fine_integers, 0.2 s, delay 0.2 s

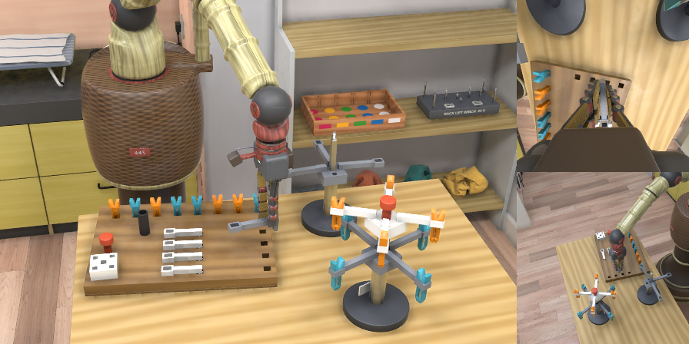R 707 349 131, 0 0 -100, 97 26 0, 11. Camera 1973 252 1059, -84 5 -54, 6 100 0
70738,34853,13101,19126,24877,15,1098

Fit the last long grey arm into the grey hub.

67993,38883,16653,15058,27499,-21,653
